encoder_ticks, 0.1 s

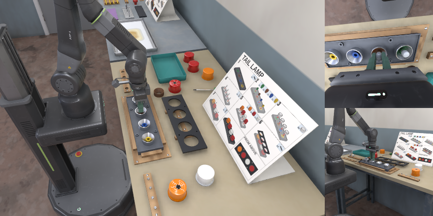R joints 17 20 118 0 41 -17, 331 -150 59, 0 0 -100, 0 100 0, 16. Torso joints 446. Base. Camera 236 -892 760, 18 70 -69, 97 -25 0
2239,2281,3395,2048,2514,1860,16,446,0,0,2048

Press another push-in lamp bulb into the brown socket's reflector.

2238,2278,3398,2048,2514,1862,31,446,0,0,2048
